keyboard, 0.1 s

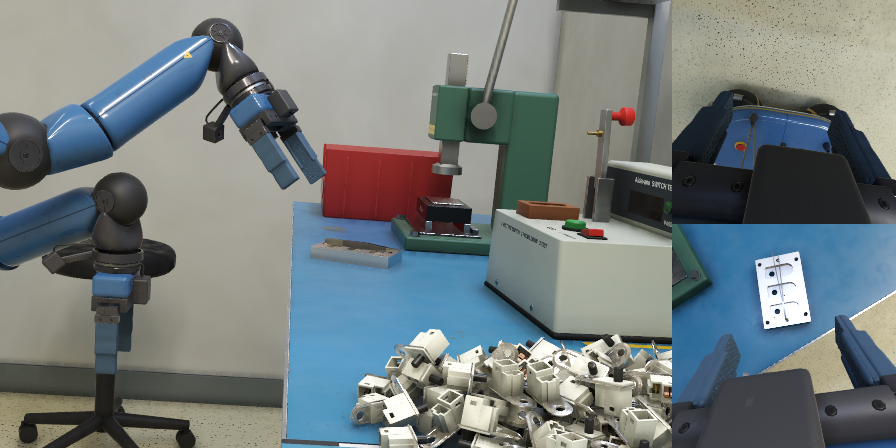R -40 120 1218, 60 77 -22, -34 0 -94, 94. L -288 396 1205, 0 100 0, 4 0 -100, 94. Camera 991, 1 15 99, 100 -8 0

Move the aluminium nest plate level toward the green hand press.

esc
